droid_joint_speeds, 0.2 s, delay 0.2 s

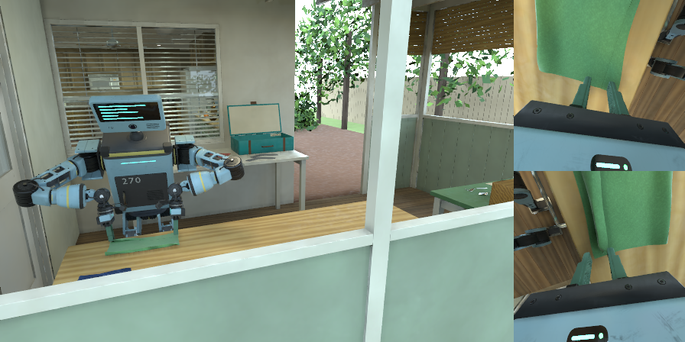R joints 100 46 -101 139 54 -80 5, 343 -147 825, 19 9 -98, 98 1 19, 30. L joints 109 45 -110 136 56 -73 8, 358 152 822, 20 -9 -98, -98 -1 -20, 30. Torso joints 414. Base. Camera 1955 144 1547, -93 25 -26, 27 96 -2

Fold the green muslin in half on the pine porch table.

[-0.03, 0.01, -0.02, 0.08, -0.05, -0.03, 0.07, 0.73, -0.04, -0.01, -0.01, 0.12, -0.08, -0.07, 0.13, 0.73, 0.000, 0.000, 0.000, 0.00]
